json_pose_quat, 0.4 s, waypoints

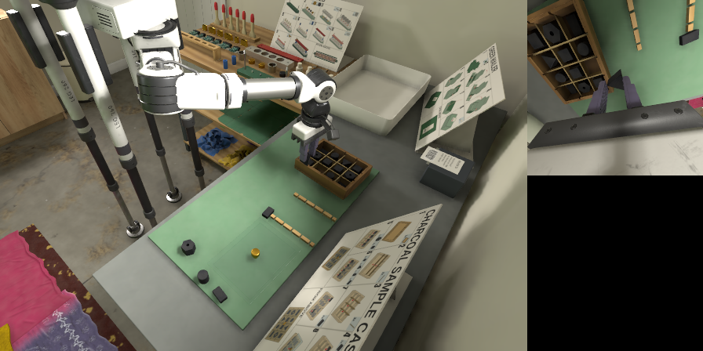R 735 65 922, 0 0 -100, -24 -97 0, 28. Base. Camera 995 -563 1526, -38 58 -72, 82 56 2
{"arm": {"position": [0.735, 0.065, 0.922], "rotation": [0.000, -0.992, 0.123, 0.001], "gripper": 0.028}, "base": [0.000, 0.000, 0.000]}

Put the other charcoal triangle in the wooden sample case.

{"arm": {"position": [0.762, 0.118, 0.891], "rotation": [0.001, -0.996, 0.088, 0.000], "gripper": 0.026}}
